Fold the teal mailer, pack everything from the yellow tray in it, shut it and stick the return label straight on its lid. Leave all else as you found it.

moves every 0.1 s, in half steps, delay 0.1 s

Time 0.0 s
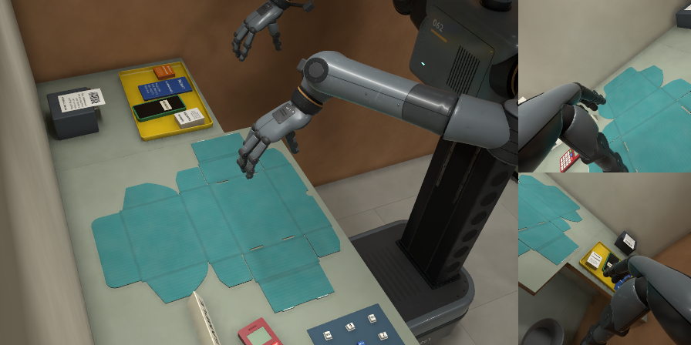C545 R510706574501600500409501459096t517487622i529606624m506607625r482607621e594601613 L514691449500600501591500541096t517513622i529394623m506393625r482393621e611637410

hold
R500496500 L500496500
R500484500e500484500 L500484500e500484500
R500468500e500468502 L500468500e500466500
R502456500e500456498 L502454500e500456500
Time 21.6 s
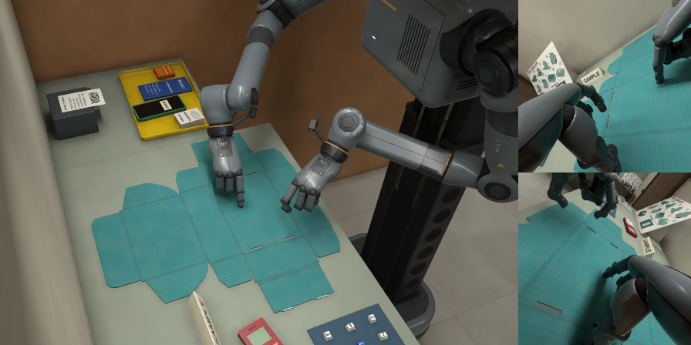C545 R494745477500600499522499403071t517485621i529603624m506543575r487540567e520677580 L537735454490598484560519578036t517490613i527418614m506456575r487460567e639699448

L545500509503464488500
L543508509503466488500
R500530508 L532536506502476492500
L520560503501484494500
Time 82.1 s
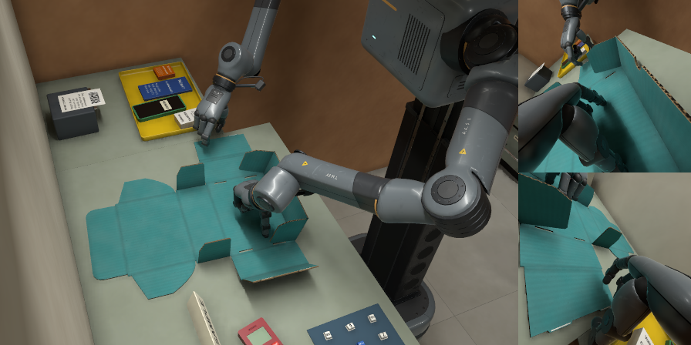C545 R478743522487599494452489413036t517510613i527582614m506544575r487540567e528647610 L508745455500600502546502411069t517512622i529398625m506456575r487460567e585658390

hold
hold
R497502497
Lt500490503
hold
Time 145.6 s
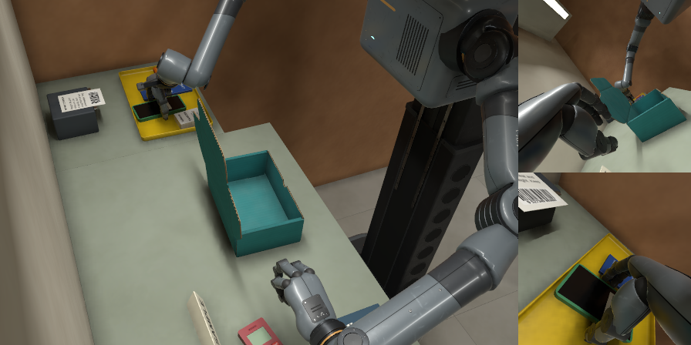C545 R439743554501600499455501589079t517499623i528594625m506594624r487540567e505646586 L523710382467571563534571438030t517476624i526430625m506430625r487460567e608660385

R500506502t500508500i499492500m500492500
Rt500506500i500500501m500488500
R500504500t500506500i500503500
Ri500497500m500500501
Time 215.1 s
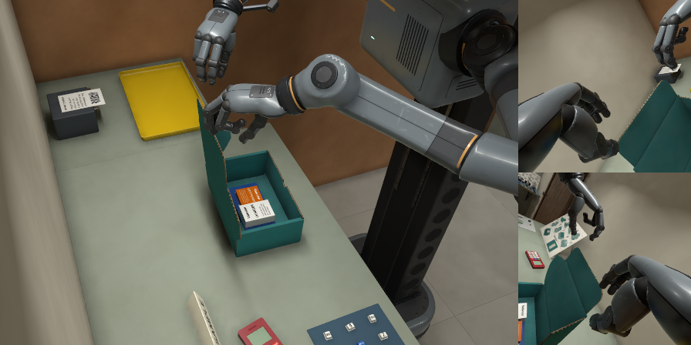C545 R483667486489593466464464414044t517516623i526577625m506577625r487540567e522599602 L494660432466594507593535486039t517481624i526425625m506425625r487460566e609631378

Re507514512
hold
Re505522514
hold
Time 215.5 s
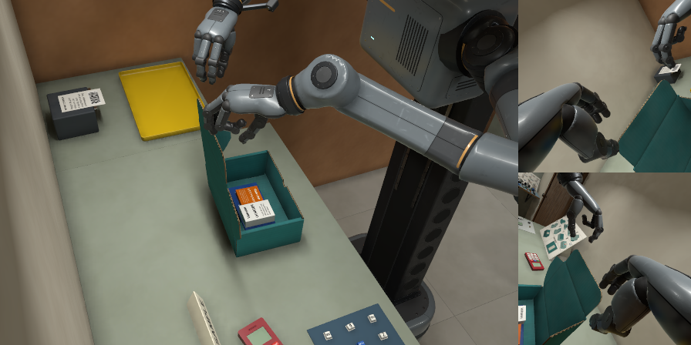C545 R483667485489593465464464414044t517516623i526577625m506577625r487540567e523600602 L494660432466594507593535486039t517481624i526425625m506425625r487460566e609632378

Re502516509
hold
R500496494502504500500t500499500i500501500m500501500e495514503 L504502493500504500500t500499500i500501500m500502500
R497482464507516498500 L512512468503516505500
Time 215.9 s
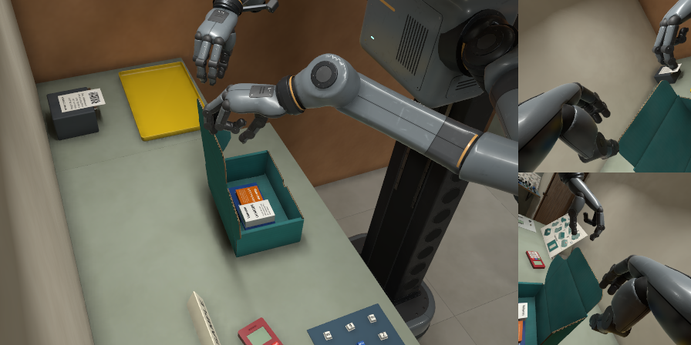C545 R483667486489593466464464414044t517516623i526577625m506577625r487540567e524603604 L494660432466594507593535486039t517481624i526425625m506425625r487460566e609631378

R497476439514528495500t500498500i500502500m500502500 L518520445505528512500t500497500i500503500m500503500
R498474434514528495500 L517524442505530512500t500495499m500501499
R499480440511524497500 L515524450505526512500t501489498i500505499m500504499r500500498
R498482450509522498500t500499500i500501500m500501500 L510520459506522510500t500497500i500502500m500502500r500500501
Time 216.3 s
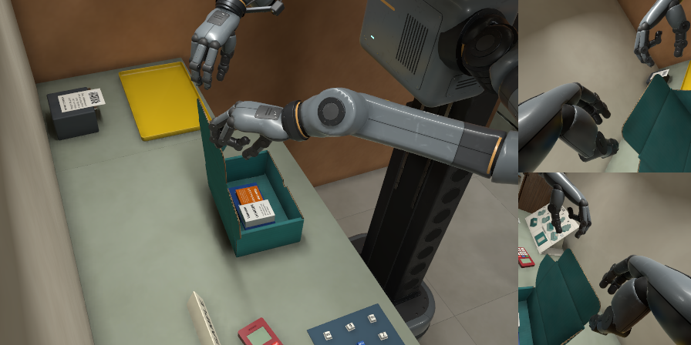C545 R483663476488596475449472418048t517515623i526579625m506579625r487540567e515601595 L497664424462591515587540472035t517479624i526428625m506428624r487460566e620625378

R499486463507520498500t500499500 L506518468506516510500t500501501i500502500m500501501r500500501
R500490469504518499500e478478447 L504516474504514507500t500499500i500502500m500501500r500500501
R502492469502518499500e482480450 L506518477502514507500t501489498i499507499m500505499r500500497
R503494466502516499500e483484452 L508516477504514507500t500501500i500501500m500501500r500500499
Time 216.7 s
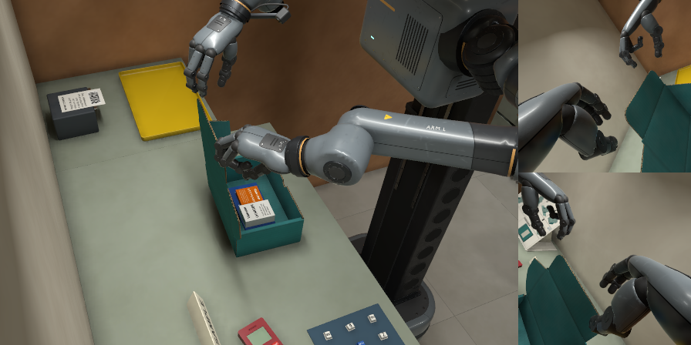C545 R482661467486598482437478426049t517514623i527579625m506580625r487540567e508596582 L498668416458588524579548462029t517475624i526431625m506429625r487460567e623619379

R505496458504518499500e480484439 L507522471504518507500t499501500i500501500m500502500r500500501
R507500440504528501500e475484411 L508530459508526510500t499505501r500500502
R511502426502536500500e475484386 L507542448511532515500t500498500i500503500m500504500e492622506
R513506419500538500500e484488376 L504558443513532520500t500495499m500502499e479642517
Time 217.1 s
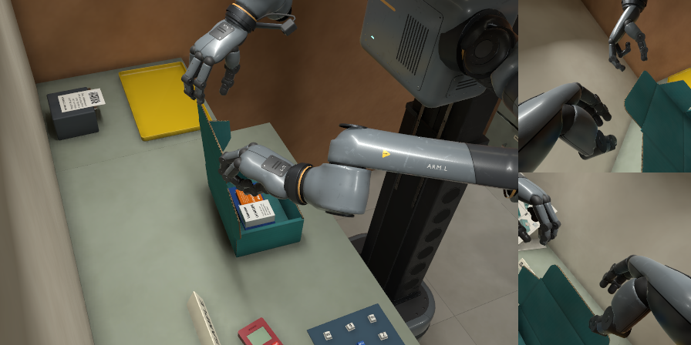C545 R483660458485598487425480437049t517514623i527579625m506580625r487540567e504592568 L499673410456584533570555454024t517473623i525433624m506432624r487460567e623630378

R513508419500538502500m500499500e495492375 L500576444515528520500t500500501i500500501m500500501e462630527
R515514423500538502500e503502377 L492592457516524519500t500497500i500504500m500504500e441618537
R515524440500530500500t500503500i500497500m500496500e506512394 L485604469516520519500t500498501i500505500m500503501e426608547
R510542469500516500500t500507500m500497500r500500499e502520435 L480610481518516517500t500495500i499506500m500505500
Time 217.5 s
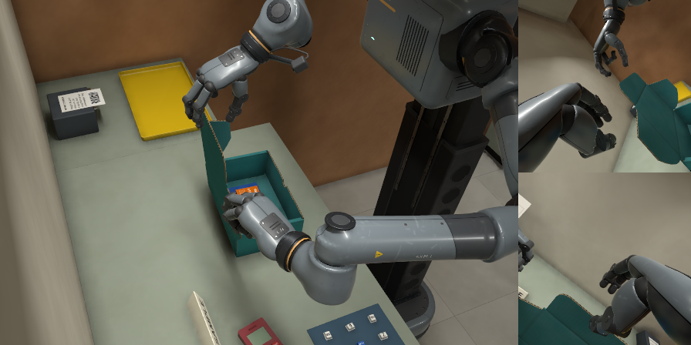C545 R486662441482598492410480461049t517514623i527579625m506579625r487540567e502591541 L499688399453572552549570448020t517471624i525435625m506434625r487460567e615659384

R504554493500506502500t500501500i500499500m500499500r500501500 L480600499517512513500t500496500i500505500m500505500
R501556504t500504500i500495500m500496500r500501500 L482578529512508509500t500495500i499505500m500505500
R503546505t501508499m500495499r500500499 L484550554507506506500t500496500i499506500m500505500
R506524501t500501500i500499500m500499500r500499500 L487520569t500496500i499506500m500505500
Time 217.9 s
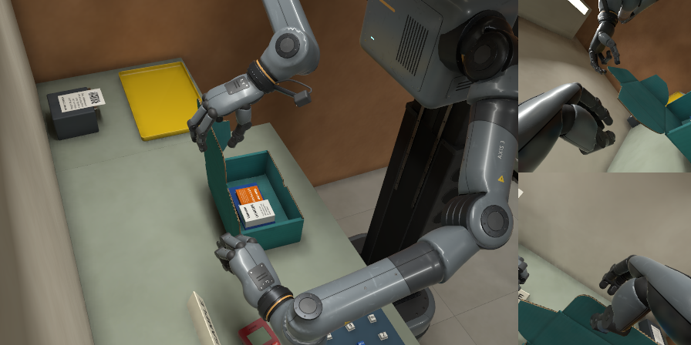C545 R487673437481598494407480468043t517517624i526577625m506576625r487541567e502596531 L495708399451559565536581454008t517466624i524442625m506441625r487460567e599673394

Rt500504500i500496500m500496500 L490502563t500495500i500505500m500505500
Rt500502500i500495500m500496500r500500501 L495498534t500495500m500505500
Ri500495500m500495500 Lt500495500m500504500
R498498500t500504500i500495500m500495500 L500500500t501491497i500506498m500505498r500500499
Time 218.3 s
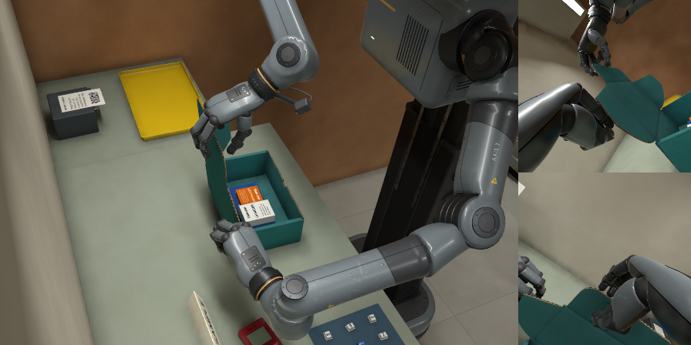C545 R488676437481598494407480468033t517522623i526571625m506571624r487540567e501598530 L493711411452558566535582454000t517461624i524448625m506447625r487460567e600677397

Ri500495500m500496500 Lt502479491i499512495m500510495r500500497
Rt500503500m500495500 Lt503474488i499515493m500512493
Rt500503500i500495500m500495500 Lt506463478i498521489m500517489r500500497
Rt500504500i500495500m500495500 Lr500500497
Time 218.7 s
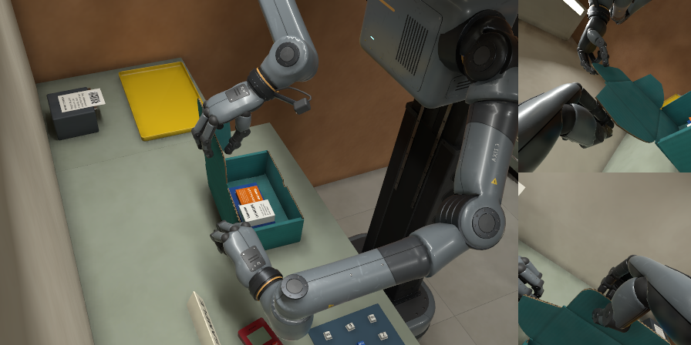C545 R488675437481598494407480468023t517526623i525566625m506566624r487540567e501598530 L493711411452558566535582454000t516457623i524449625m506451623r487460564e600677397

Ri500495500m500495500 Lt507466480r500500497
Rt500504500i500495500m500495500 Lt507467480r500500497
Rt500504500i500495500m500495500 Lt506468481i498520490m500514491r500500497
Rt500504500i500495500m500495500 Lt506469482i498519490
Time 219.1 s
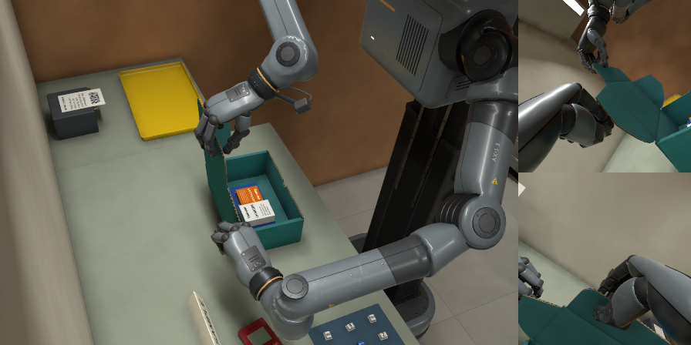C545 R488675437481598494407480468014t517530623i525560625m506560624r487540567e501598530 L493711411452558566535582454000t516455622i524449625m506452623r487460561e600677397

Rt500504500i499495500m500495500 Lr500499498
Rt500504500i499495500m500495500
Rt500504500i500496500m500496500 Lt506468481i498520490r500499499
Rt500504500 Lt507467480i498521490r500499499
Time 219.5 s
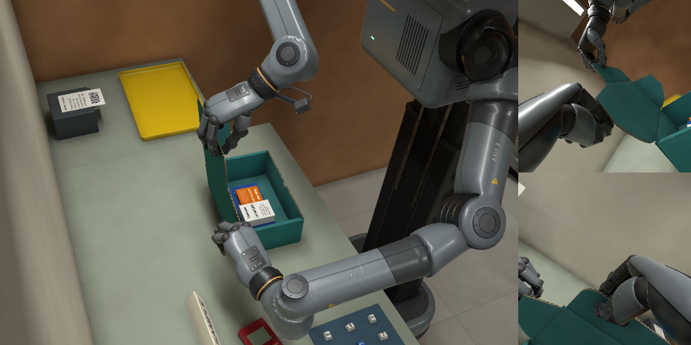C545 R488675437481598494407480468003t517535623i524554625m506554625r487540567e501598530 L493711411452558566535582454000t516455622i524448625m506452623r487459558e600677397

Rt501510496i500494497m500495497r500500499 Lr500499499
Rt503525489i499487494m500488493r500500497 Lt506468481i498521490r500499499
Rt505537480i498480490m500482488 Lt506469482i498520490
Rt505537479i498480490m500482488r500500497 Lt506470483m500513492
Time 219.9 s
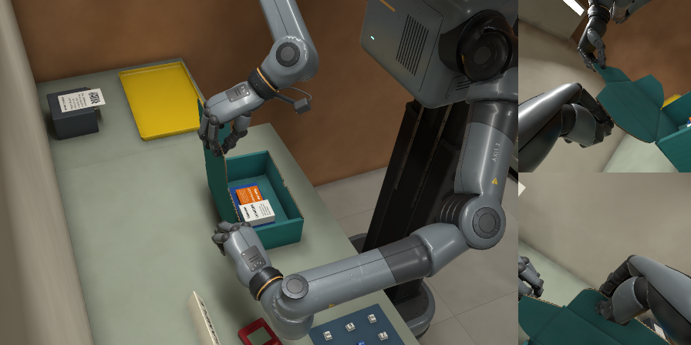C545 R488676437481598494407480468000t517538623i524552624m506552624r487540565e501598530 L493711411452558566535582454000t516454622i524448625m506452623r486458557e600677397

Ri498479490m500481488r500500497
Rt506536480r500500497
Ri498479489r500500497
Rr500500497
hold
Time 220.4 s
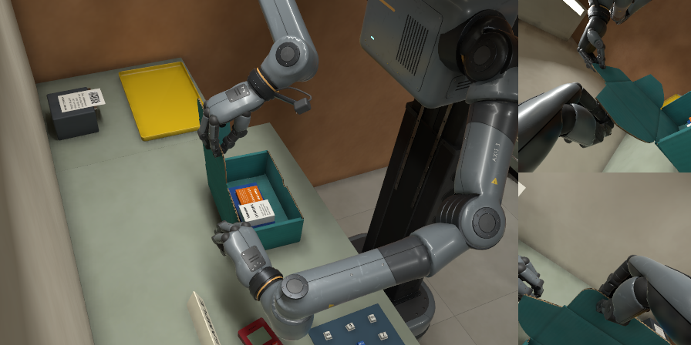C545 R488676437481598494407480468000t516538622i524551624m506552624r487540560e501598530 L493711411452558566535582454000t516454622i524448625m506452623r486457557e600677397

Rr500501497
hold
hold
Rt507536480r500501499
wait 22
R500502500
R500504500
R502506500
R502508500 L502500500
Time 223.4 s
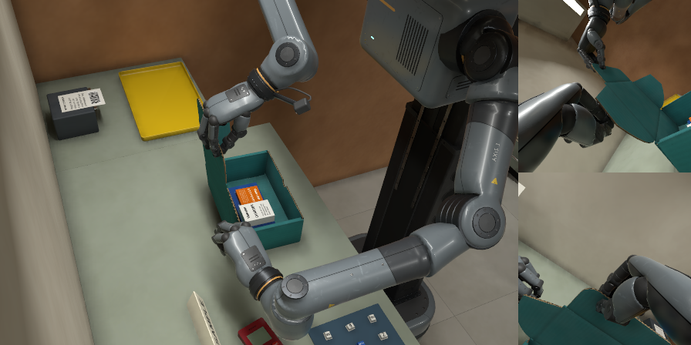C545 R488676437481598494408480468000t517539622i524551624m506552624r487542557e501598530 L493711411452558566535582454000t516454622i524448625m506452623r486457557e600677397

L515500506
R500508500500500498500 L532498510e539500491
L540498512e548498491
L542500515e545502495
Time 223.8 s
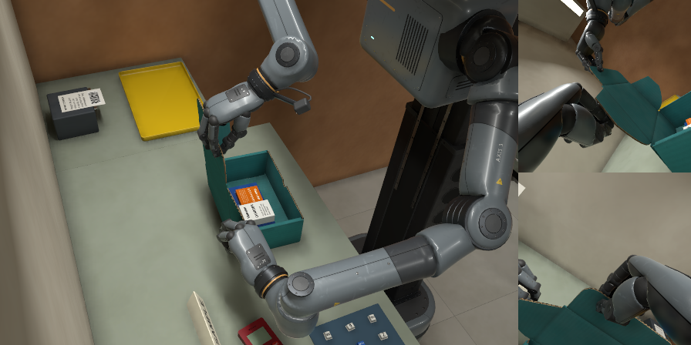C545 R488676437481598493407480468000t517539622i524551624m506552624r487542557e501598530 L496711412452558566535582454000t516454622i524448625m506452623r486457557e604677396

L539500518
L535498523e544512507
L530498528e546518516
L526498536502496500500
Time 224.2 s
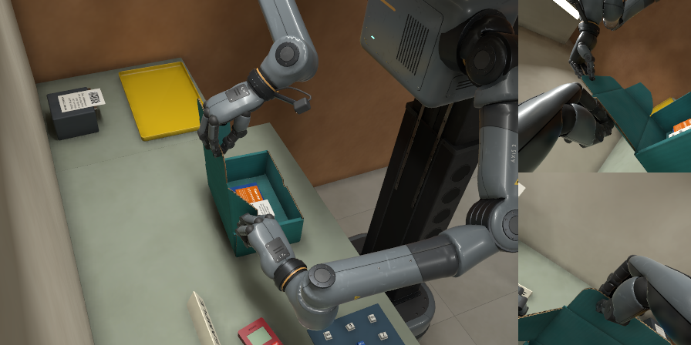C545 R488676437481598493407480468000t517539622i524551624m506552624r487542557e501598530 L505710416451558566535582454000t516454622i524448625m506452623r486457557e614678396

L517498539502490500500
R502508500 L510496540500488500500
L504496540500486500500
L499496537500486502500
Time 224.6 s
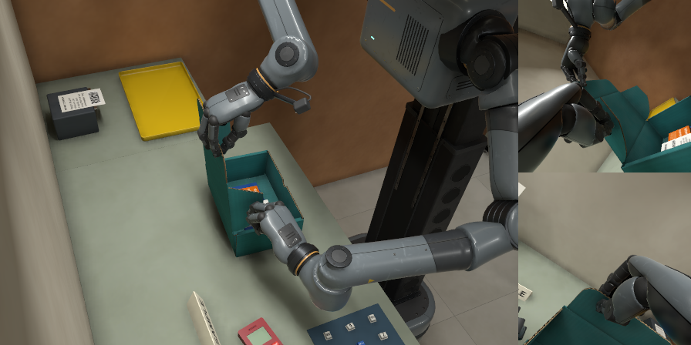C545 R488676437481598493407480468000t517539622i524551624m506552624r487542557e501598530 L509710424448558563538582456000t516455622i524449625m506452623r486457557e624681399

L498498524
L498500508500498500500
hold
Rt508535481i498479489r500501499
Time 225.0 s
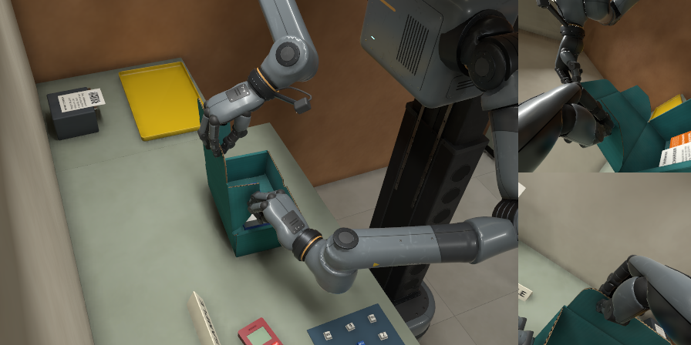C545 R488676437481598493407480468000t517539622i524551624m506552624r487542557e501598530 L508709429443558559540582458000t516454622i524449625m506452623r486457557e628682401

hold
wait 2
L496502499
hold
hold
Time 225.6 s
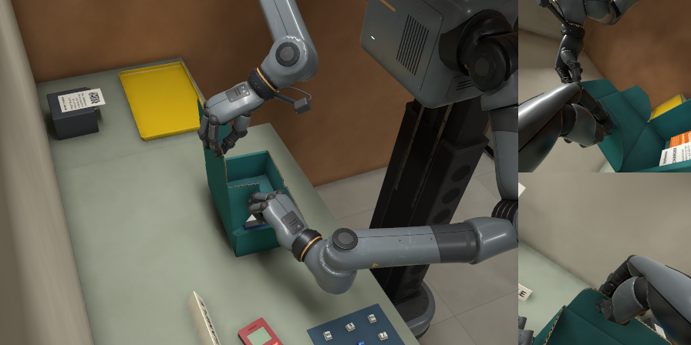C545 R488676437481598493407480468000t517538622i524551624m506552624r486543556e501598530 L508709429443558559540582458000t516454622i524449625m506452623r486457557e628682401

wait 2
Rt507530485i499482491m500484490e493516502 Lt505474486i499516492m500511493
Rt506527488i499484493m500485492e479552511 Lt504478489i499514493m500509494
Rt506524490i499485494m500487493e470582519 Lt504480490i499513494m500508495
Rt505522491i499486494m500488493e475590516
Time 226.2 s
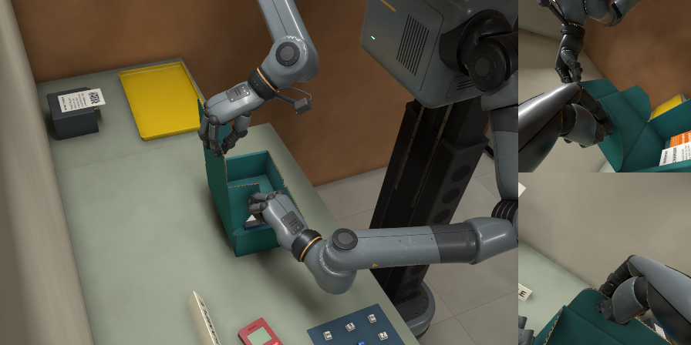C545 R488676437481598494407480468000t517538622i524551625m506552624r486543556e499603532 L508709429443558559540582458000t516455622i524448625m506452623r486457557e628682401

Rt505520492i499487494e482594512 Lt504481491
Rt505519492i499488494m500489494e486600513 Lt503482492i499512495m500507496
Rt505519493e494600507 Lt503483492
Rt504518493i499489495m500490494e502602507 Lt503483492r500500499
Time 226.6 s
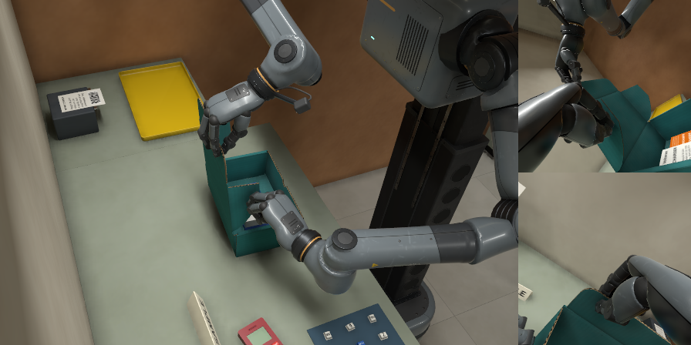C545 R488676437481598494407480468000t517538623i524551625m506552624r486543556e494622535 L508709429443558559540582458000t516455622i524448625m506452623r486457557e628682401

Re510600501 Lt503483493
Rt504517494m500491495e517596498 Lt503484493i499511495
Re524596494
Re531594491 Lm500506497
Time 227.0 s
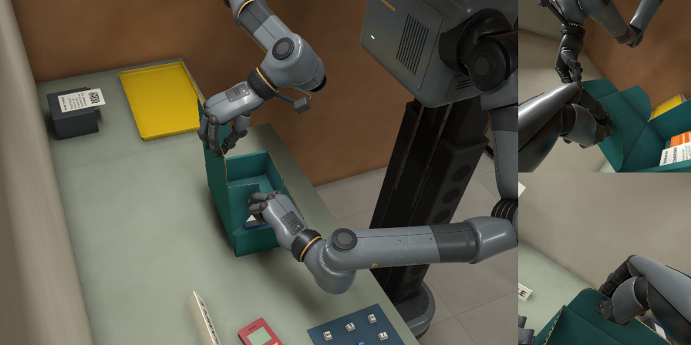C545 R488676437481598493407480468000t517538623i524551624m506552624r486543556e496642536 L508709429443558559540582458000t516456622i524448625m506451623r486457556e628681401

Re538590487 Lt503484493i499511496
Re543586484
Ri499490496e550582482
Re555576479
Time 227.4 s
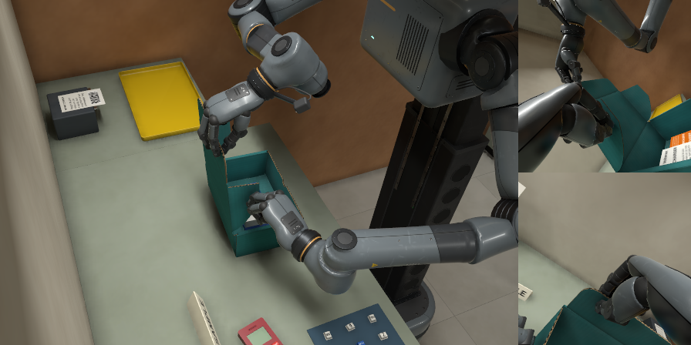C545 R488676437481598493407480468000t517537623i524551624m506552624r486543556e504661533 L508709429443558559540582458000t516456622i524448625m506451623r486457556e628682401

Re560570476
Re565564473
Re569558472
Re572552469
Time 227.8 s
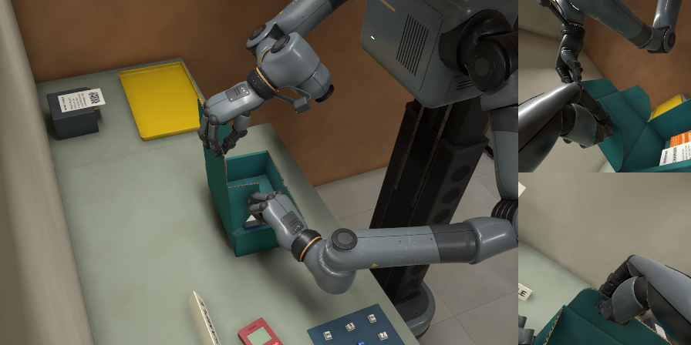C545 R488676437481598493407480468000t518538623i524552625m506552624r486543556e516676528 L508709429443558559540582458000t516456622i524448625m506451623r486457556e628682401

R510508502498500508500e564546483
R528508511493500521500e541538517 L500502500
R545510518488500530500 L502502499
R548512521486500531500
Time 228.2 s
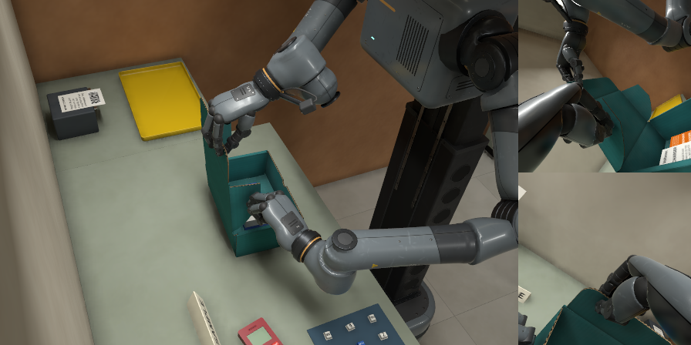C545 R490675438475596491409473468000t518538623i524552625m506552624r486543556e528685526 L508710429443558559540582459000t516456622i524448625m506451623r486457556e628682401

R548516523484498531500 L500502500
R546520520484498531500 L500502500
R543526519484496531500 L500502500500502500500
R537532518482494529500 L500500500
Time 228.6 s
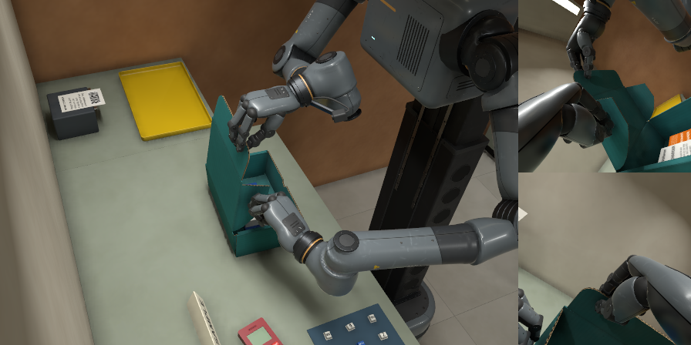C545 R501676441452585479419448472000t518538623i524552625m506552624r486543556e531691537 L509710428443558559540582459000t516456622i524448625m506451623r486457556e628682401

R531538514482494529500e498504557 L500500500
R524546512484494529500t503515495i499488495e493500552 L500502500
R515554508484494529500t501516494i499489496e492498547 L498504500
R503560505485494527500 L496506499502502499500
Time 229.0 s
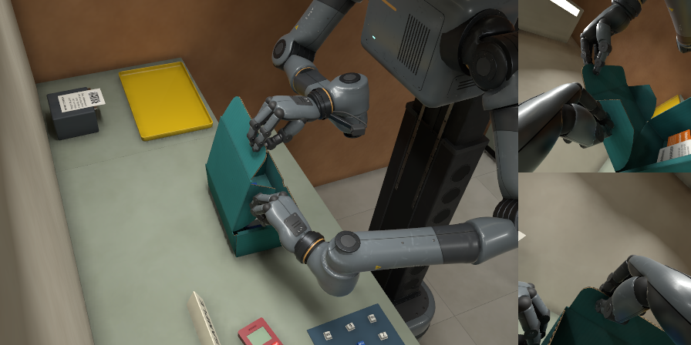C545 R508679444435568465435427478000t518540622i524553625m506553624r486543556e530692549 L510710428444557559539582458000t516456622i524448625m506451623r486457556e628682401

R492560500487492528500 L496506499
R488554499486492530500 L498504500
R488548499486492530500t502518493i499490496m500490496 L498500500
R483546496489494526500 L494498499
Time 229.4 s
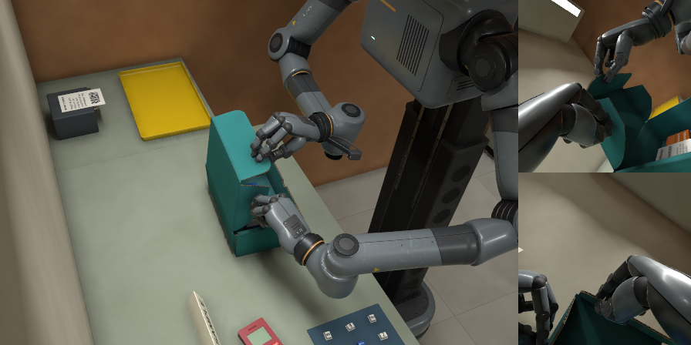C545 R509688445424547455455412485000t517537623i524552625m506554624r486543556e528691555 L510711428445557561539582459000t516456622i524448625m506451623r486457556e628682401

R475544492492496525500 L488496497
R469546490492498523500 L486496497
R475534492 L486498497
R486508497505500487500 L492500498
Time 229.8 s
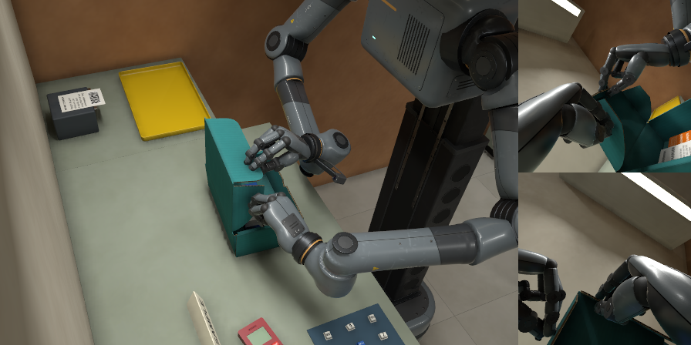C545 R505693443417524450477403492002t517537623i524553625m506557625r486543556e526689553 L509709428445557561539582458000t516456622i524448625m506451623r486457556e627682401

R500486500510498469500 L500502502
R505478503511498464500e503500521 L503502503500498500500e507496498
R515484506509498471500 L503504505
R532506512505498487500t503518492m500486493 L505510503
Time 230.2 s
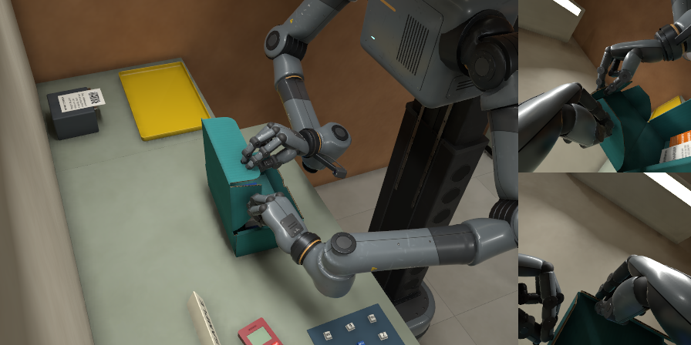C545 R505691443421536451465407488001t517537623i524554625m506556626r486543556e526689555 L508710428444557560540582459000t516456622i524448625m506451623r486457556e627682401

R547524516500498500500 L507514504
R553530520499500504500 L509514504
R553536520499500504500 L511512505
R549542519499500504500 L509510504
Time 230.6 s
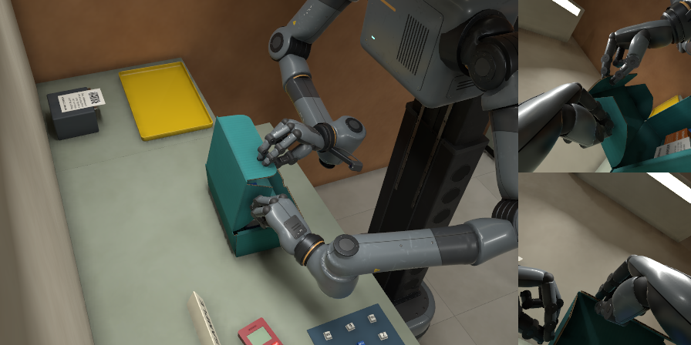C545 R514692447421537451464408488001t517537623i524553625m506556625r486543556e530691557 L510712429444557560540582459000t516456622i524448625m506451623r486457556e628682402

R547546518499498504500e518512501 L507508504
R543548517499498504500e519510499 L507506504
R532542512500500502500t504519493i499491496m500486494e518510501 L505504503
R515526506
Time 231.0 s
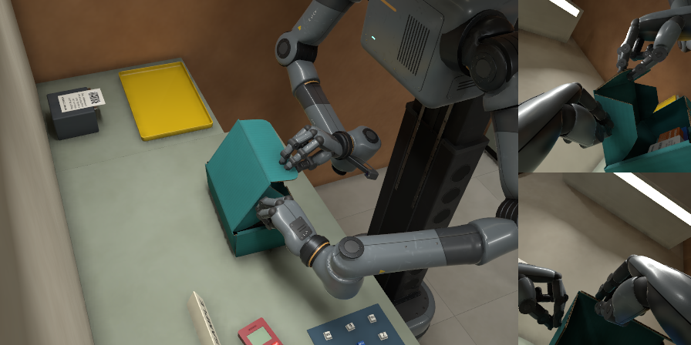C545 R526699451419530450471405490001t517537623i524553625m506556625r486543556e534694557 L513714430444557560540582459000t516456622i524449625m506451623r486457556e631682403

L500502502
hold
hold
R504520501t504524491i499489496m500486493r500500501 Lt504480491i499512494m500508495r500500501
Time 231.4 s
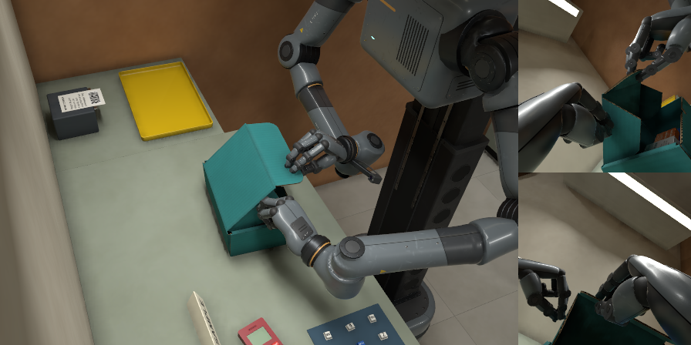C545 R528701452418530451471405490001t518537623i524553625m506555625r486543556e535695556 L513714430444557560540582459000t516456622i524449625m506451623r486457556e631682403

R512534503501502496500t506535482i499482492m500480489 L497500497t506469482i498519490m500514491
R514540503499504496500t507538478i498480490m500478486 L485498478500504500500t507465479i498521489m500516490
R514540503m500477486 L472496456498510500500t507465479
R512540503501502496500t507537478 L460500448495514497500m500515490r500500499e432488474
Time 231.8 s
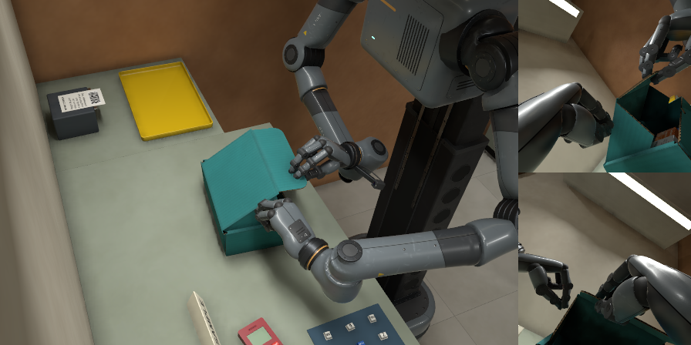C545 R531707452417530452471405491000t518539623i524553625m506555625r486543557e539696556 L512713427445557561538582458000t516454622i524448625m506452623r486457557e629682402

R513540505 L449504456489518493500t507467480e419480471
R515538506501500494500 L447508472482520491500t506471482i498520490m500513491e414476474
R513532505t505528486i499484493m500482490 L448512487478522488500t506471483r500500501
R505512503501500494500t502510496i500495498m500494497 L450514493475522485500r500500501
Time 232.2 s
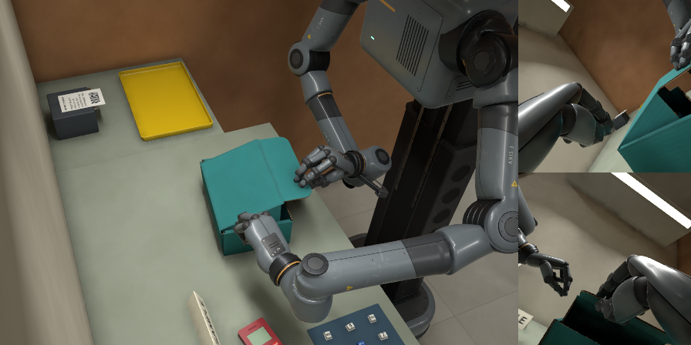C545 R535715453418531453469405490000t518539622i524553625m506554625r486543557e543698555 L502715419457566562536575445000t516453621i524448625m506452623r486457556e612679397

R498492501502500492500t500499500i500501500m500501500 L450514493474520487500t506469482i498521490m500514491
R490476498502500492500t500499500i500501500m500502500 L450516495474520487500t506470482
R486466497501500494500t500501500m500501500 L449516499474522487500i498520490
R484458496501500494500t500501500 L449520514474522487500t506472484m500513492
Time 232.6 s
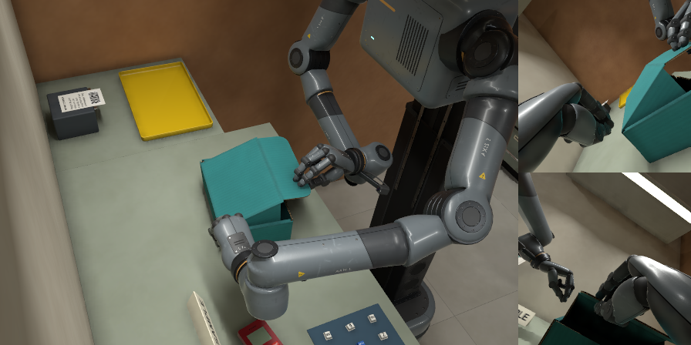C545 R533712453419535453466407489004t517535623i524555625m506557625r486543557e543698556 L491719417475580555532560427000t516453621i524448625m506452623r486457557e592673396

R481456495502500492500t500498499i500503499m500503499 L452528533476518488500t506471483
R476458496502500490500t500491499i501513499m500511499r500498504 L466534560484512492500
R479462495502500490500t500496499i501508499m500505499r500499505e481490503 L484536580e484512523
R485472494502500492500t500493501i501508500m500506500r500499505e485494500 L497534584
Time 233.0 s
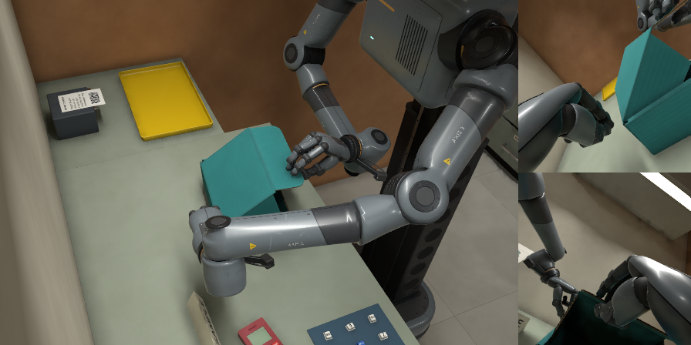C545 R529704452422542454459409487014t517531622i525561624m506563624r487542559e540697558 L483726426487588546526547416000t516453621i524448625m506452623r486457557e575669402

R493482496502500492500t500495501i500504500m500503500r500499505 L504528573
R507492506503500488500t500494501i500505500m500505500r500499504 L507524553
R517498515504500484500t500498500i500503500m500503500r500499504 L509520539
R522500520506500483500t500498500i500503500m500503500 L507512522
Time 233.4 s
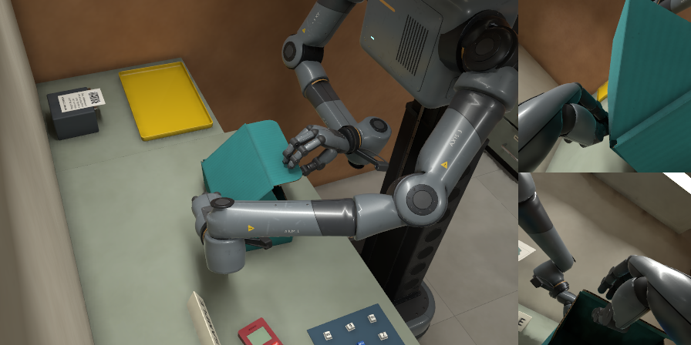C545 R529701452425549455452413485026t517525623i525568624m506567624r487541565e538696559 L483732440487588545526547416000t516453621i524448625m506452623r486457557e576673405

R524498520507500481500i500501500m500501500
R520490518506500477500 L502500500
R511480513507500473500t500503500i500498500m500497500
R494478509507500479500t500505500i500496500m500495500
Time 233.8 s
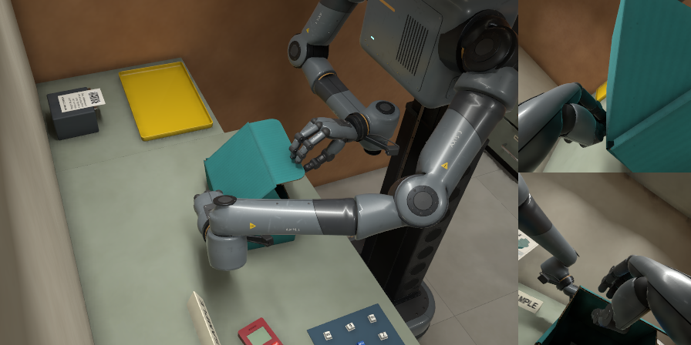C545 R533700456435563457439423481028t517524623i526569624m506569624r487541566e543697563 L484733442487588545526547416000t516453621i524448625m506452623r486457557e577675406

R478480505505500489500
R468482502501500494500t500504500i500496500m500495500e483492504
R467484502501500496500t500503500i500496500m500495500
R481492501t500498500i500496500m500495500
